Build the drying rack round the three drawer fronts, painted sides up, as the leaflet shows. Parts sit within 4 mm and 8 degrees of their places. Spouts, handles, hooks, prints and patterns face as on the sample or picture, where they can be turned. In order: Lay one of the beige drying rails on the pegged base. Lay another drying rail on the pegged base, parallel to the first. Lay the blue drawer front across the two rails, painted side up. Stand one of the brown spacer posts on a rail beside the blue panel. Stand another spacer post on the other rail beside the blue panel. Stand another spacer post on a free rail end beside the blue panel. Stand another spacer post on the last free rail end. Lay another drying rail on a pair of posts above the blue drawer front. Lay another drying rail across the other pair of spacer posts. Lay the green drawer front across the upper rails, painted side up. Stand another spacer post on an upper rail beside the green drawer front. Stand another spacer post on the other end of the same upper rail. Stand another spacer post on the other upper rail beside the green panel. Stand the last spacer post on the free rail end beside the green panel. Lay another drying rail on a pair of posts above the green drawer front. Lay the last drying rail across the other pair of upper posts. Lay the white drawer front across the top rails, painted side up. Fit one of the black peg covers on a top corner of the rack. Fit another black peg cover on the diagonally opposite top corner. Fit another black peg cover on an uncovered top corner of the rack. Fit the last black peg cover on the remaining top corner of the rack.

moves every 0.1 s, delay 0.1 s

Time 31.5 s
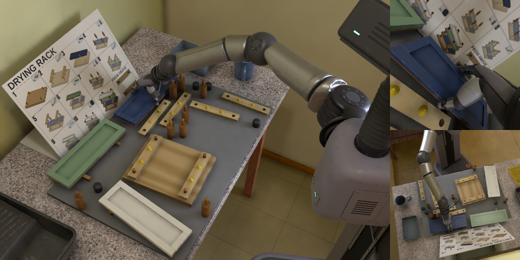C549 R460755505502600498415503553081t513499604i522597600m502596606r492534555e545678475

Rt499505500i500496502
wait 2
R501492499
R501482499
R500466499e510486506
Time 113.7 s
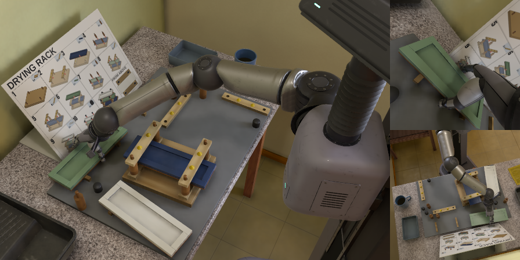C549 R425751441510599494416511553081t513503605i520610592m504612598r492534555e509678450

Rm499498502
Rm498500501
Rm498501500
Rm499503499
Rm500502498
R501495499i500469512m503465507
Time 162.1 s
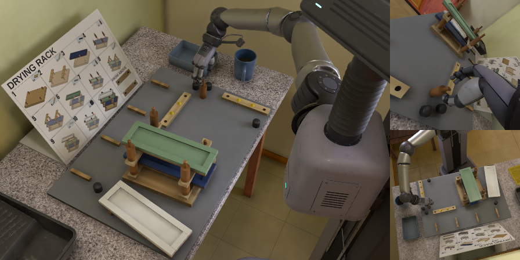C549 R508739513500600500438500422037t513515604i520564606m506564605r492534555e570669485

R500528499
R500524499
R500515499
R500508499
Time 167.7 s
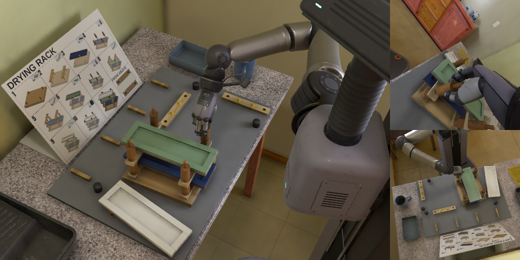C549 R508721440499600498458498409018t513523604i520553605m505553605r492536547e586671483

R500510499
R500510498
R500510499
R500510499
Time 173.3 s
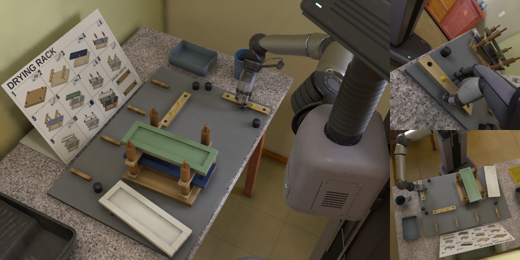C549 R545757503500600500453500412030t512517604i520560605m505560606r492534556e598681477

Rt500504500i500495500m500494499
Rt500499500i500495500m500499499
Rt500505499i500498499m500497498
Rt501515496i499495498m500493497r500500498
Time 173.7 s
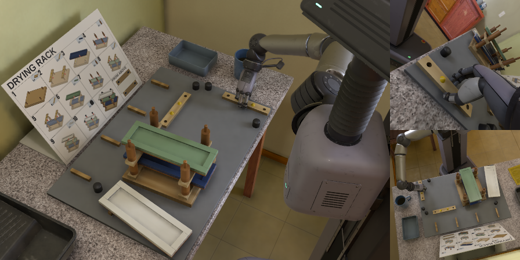C549 R545757503500600500453500412025t512518605i520556606m505556606r492534556e598681477

Rt502524493i499491497m500489496
Rt503525492i499489497m499488496r500500497
R499495498
R498487498500501500500r500500498
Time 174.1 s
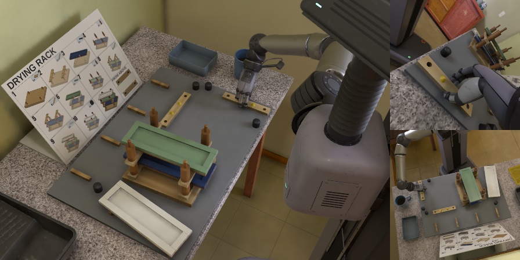C549 R545757503500600500453500412022t513521604i520555605m506555605r492534553e598681477

R493476494500504500500m500488495r500500498
R483466487500509500500r500500498e515498493
R472461478500515500500
R462461470500520500500r500500498
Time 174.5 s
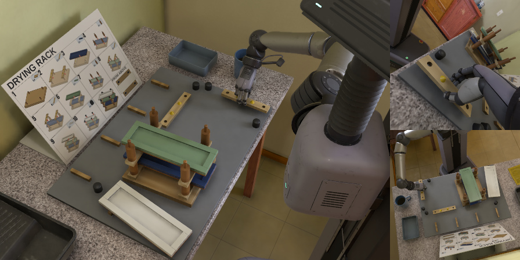C549 R543752502500600500450500413022t513521604i520555605m506555605r492534551e601680476

R456463466500523500500
R453465464500525500500
R452465463499526500500t502524492r500501498
R452465462499526500500
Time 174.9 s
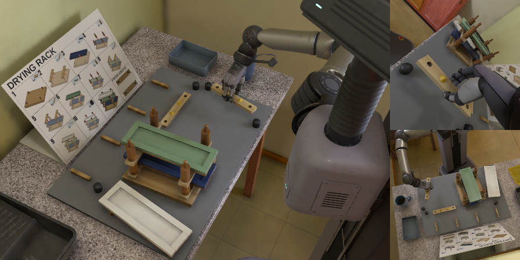C549 R530740492500600501431501427022t513521604i520555605m506555605r492534549e605679474

R452465462499526500500
R451465462499526500500
R452465462499526501500i498489496r500501500
R452466463499526501500
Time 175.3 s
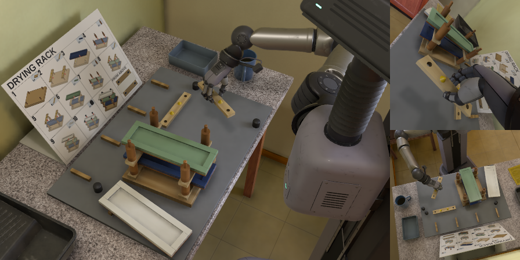C549 R514729481501600500413501450022t513521604i520555605m506555605r492535547e603675476

R456469466499524501500
R462475470499520501500
R465479472499519501500
R463481471499520500500
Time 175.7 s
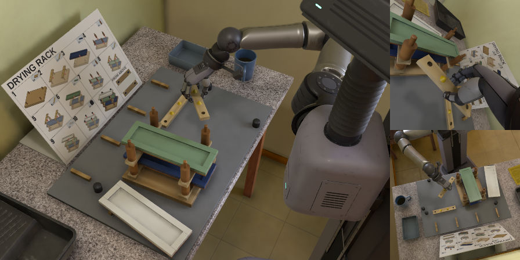C549 R500719470501600500403501475022t513521604i520555605m506555605r492536547e595672480

R459481468499523500500
R455481465500524500500
R455482465500524501500
R459484468500523501500
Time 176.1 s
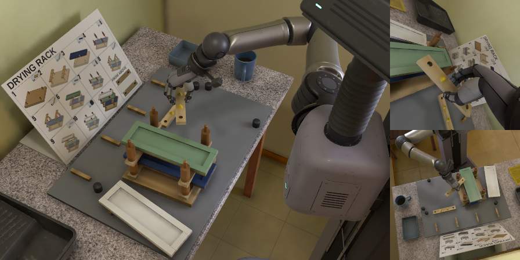C549 R487713461501600499400501498022t513521604i520555605m506555605r492536547e582669484

R460487469499522501500
R459490468499523501500
R459493468499523501500
R463497470500520501500
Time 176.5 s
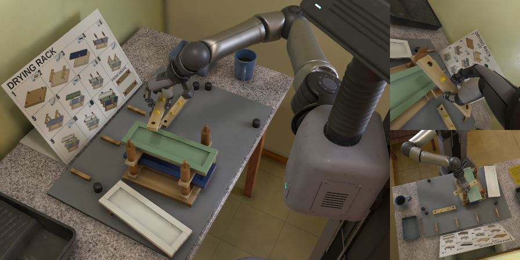C549 R474709451500600499403501523022t513521604i520555605m506555605r492536547e562664485

R472503477500515501500
R484511486500509501500
R493513493
R499509498500502500500
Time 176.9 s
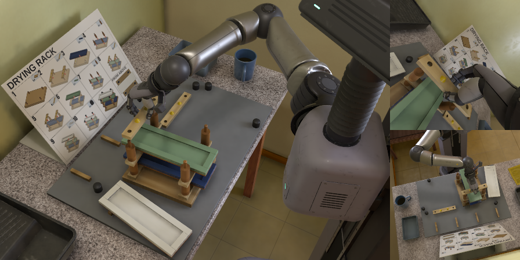C549 R464709443499600499409500540022t513521604i520555605m506555605r492536547e545661481

R500504498
hold
hold
hold
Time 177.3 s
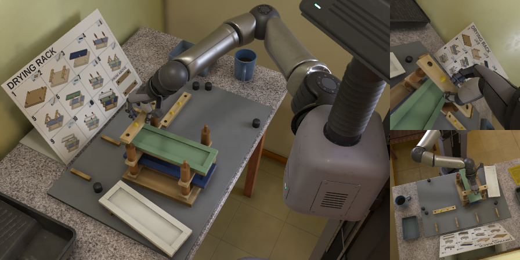C549 R463712443499600499409500542022t513521604i520555605m506555605r492536547e544661481

hold
hold
R501499499
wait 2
R501499499501499500500
R500500499503499499500
R500500499504499498500
R500501499504499498500
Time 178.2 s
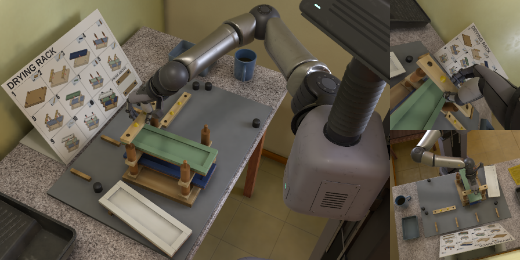C549 R463712443500600499409500541022t513521604i520555605m506555605r492536547e544661481

R500504499
R500507499
R501510499
R501512499
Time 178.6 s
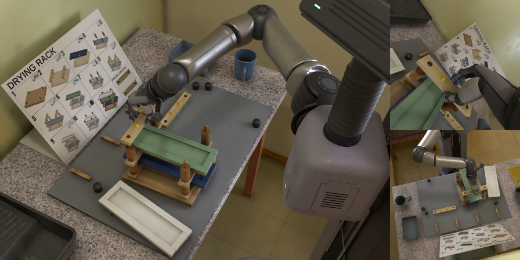C549 R463713443501600503409500541022t513521604i520555605m506555605r492536547e543661480

R501514499
R500515499
R500513499
R500508499
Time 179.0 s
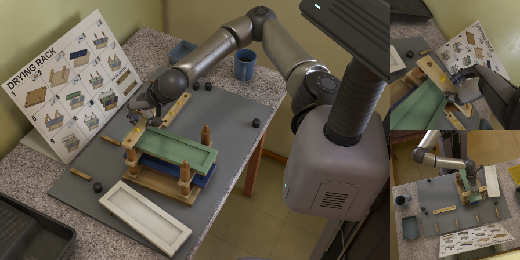C549 R463718443501600503409500541022t513521604i520555605m506555605r492536547e542662480

R500504499
hold
hold
hold
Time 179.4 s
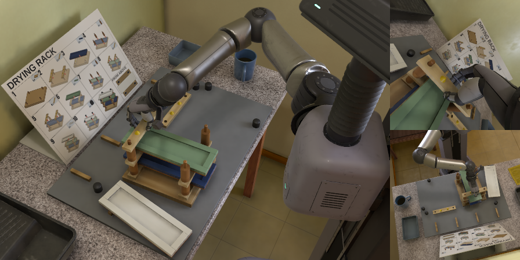C549 R463720443501600503409500541022t513521604i520555605m506555605r492536547e542663480

Rt501513497i500495499m499494498
Rt500501500i500499500m500499500
Rt500499500i500501500m500501500
Rt500498500i500503500m500503500
Rt500497500i500504500m500504500
Rt500496500i500505500m500506500r500499502
Rt500497500r500499504
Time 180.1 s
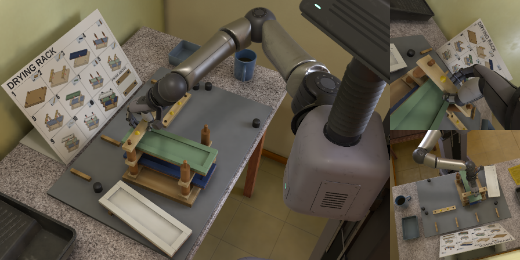C549 R463720443501600503409500541030t513517605i520559605m506559606r492536547e542663480

Rt500499500r500498505
Rr500499505
Rt500501500r500500504
hold
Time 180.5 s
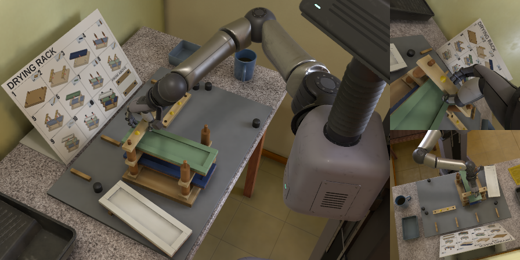C549 R463720443501600503409500541035t513515605i520562605m506563606r492534553e542663480

hold
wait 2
R501496499
R501491499
R501482499
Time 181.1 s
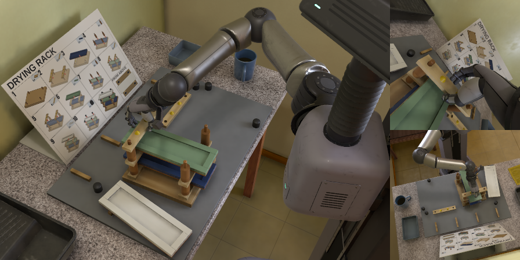C549 R463720443501600503409500541034t513516605i520562605m506563606r492534555e542663480

R500472499
R500468499
R500471498
R501480498
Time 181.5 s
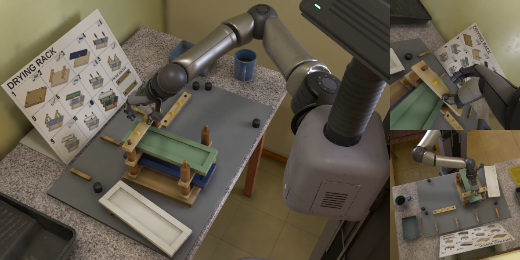C549 R463712443501600503409500541034t513516605i520562605m506563606r492534555e543660480

hold
hold
hold
hold
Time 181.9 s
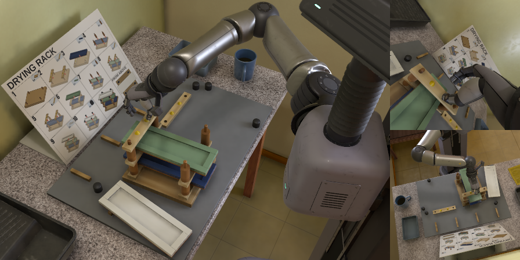C549 R463708443501600503409500541034t513516605i520562605m506563606r492534555e543659480

B499500499
B495504489
B487510472
B479515455
B476518449
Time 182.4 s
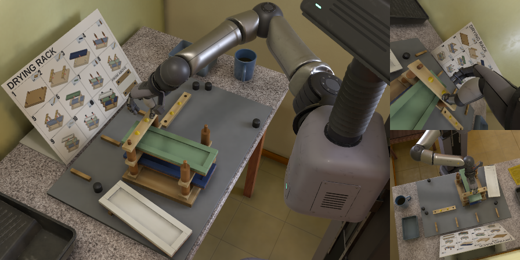C549 R467709445502600502410501544034t513516605i520562605m506563606r492534555e549659479

B479516454
B486511468
R496502501
hold
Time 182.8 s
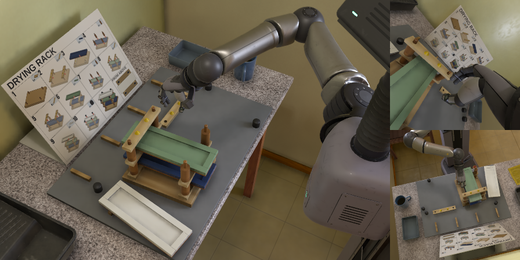C549 R487707450501600503417500555034t513516605i520562605m506563606r492534555e571659475

hold
hold
hold
hold
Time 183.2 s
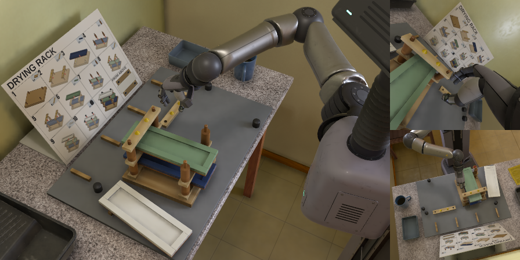C549 R485708452502600502417500556034t513516605i520562605m506563606r492534555e571659475

hold
hold
R500493499t500499500i500502500m500501500
R500487500
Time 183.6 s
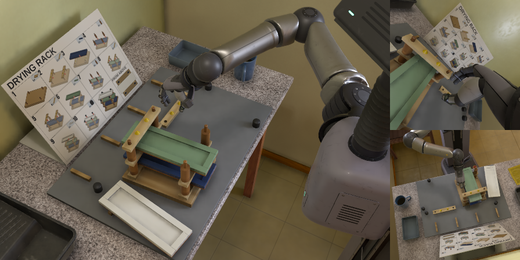C549 R486708451502600502417500555034t513516605i520562605m506563606r492534555e571659475

R500485506
R500491513500499500500t500499500
R500507523
R499523532499498500500
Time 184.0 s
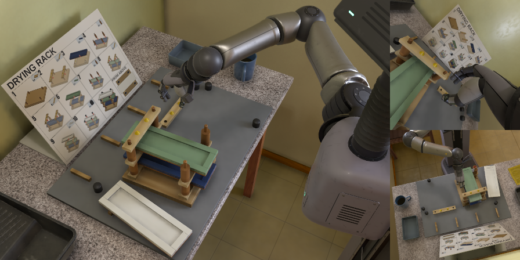C549 R486705453502600503417500555036t513515605i520564605m506564606r492534555e572658475

R499536539499498500500
R499543544499497501500
R499545546500497501500
R500546547500497501500
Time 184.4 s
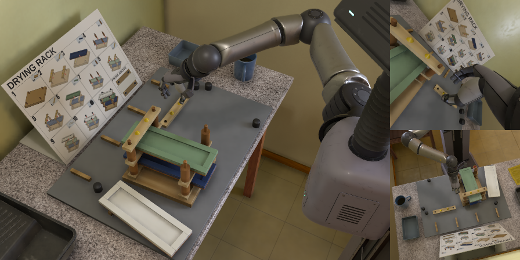C549 R485714464502600501415501553036t513515605i520564605m506564606r492534555e576661476

R499546547500497501500
R499547547
R499546546499498501500
R499546545499498501500e491514498
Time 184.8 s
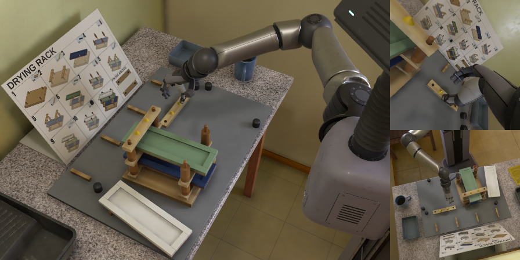C549 R485729480501600501414501550037t513515605i520564605m506564606r492534555e577665476

R500545540500497501500e488516498
R500544533
R500536521
R500527510
